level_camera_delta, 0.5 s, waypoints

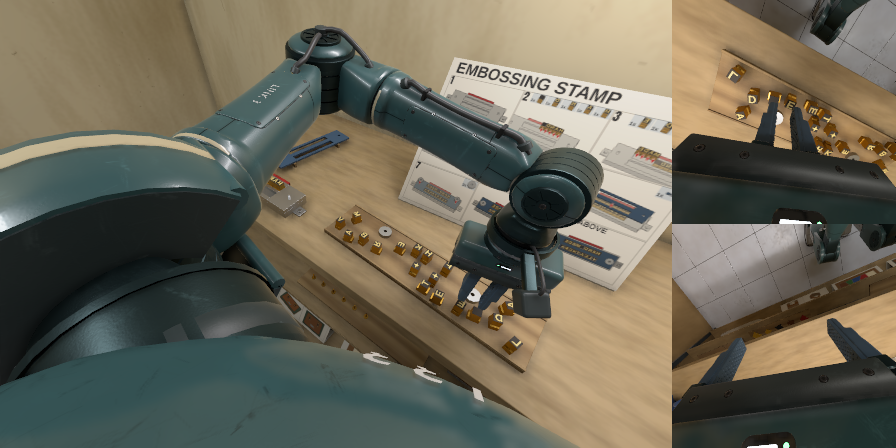R 438 182 -236, 0 100 0, -65 0 76, 110. L 208 378 206, 0 100 0, -88 0 47, 19. Base. Head 49 47. Camera 439, 0 73 68, 100 0 0

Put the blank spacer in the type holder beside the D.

R500500500 L512507490500505499500 B500500500
